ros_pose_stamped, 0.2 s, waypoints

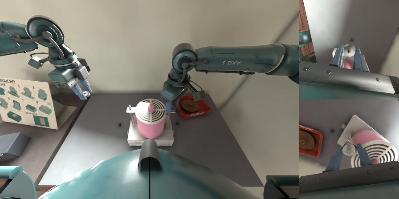R 380 -94 233, 0 -1 -100, -73 69 0, 41. L 403 255 288, 0 0 -100, 99 -14 0, 28. Base. Head 0 46. Camera 110 0 557, 70 0 -72, 0 -100 0
right_pose: {position: {x: 0.3802, y: -0.0935, z: 0.2330}, orientation: {x: 0.395, y: -0.919, z: 0.002, w: 0.002}}
right_gripper: {position: 0.0408}
left_pose: {position: {x: 0.4032, y: 0.2551, z: 0.2882}, orientation: {x: -0.756, y: -0.655, z: 0.002, w: 0.001}}
left_gripper: {position: 0.0279}
base: {forward: 0.0000, left: 0.0000, turn_left: 0.000}
head: {pan: 0.000, tilt: 0.801}

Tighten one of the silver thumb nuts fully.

right_pose: {position: {x: 0.3802, y: -0.0934, z: 0.2330}, orientation: {x: 0.563, y: -0.827, z: 0.001, w: 0.005}}
right_gripper: {position: 0.0008}
left_pose: {position: {x: 0.4031, y: 0.2552, z: 0.2885}, orientation: {x: -0.756, y: -0.655, z: 0.002, w: 0.001}}
left_gripper: {position: 0.0014}
base: {forward: -0.0002, left: 0.0000, turn_left: 0.000}
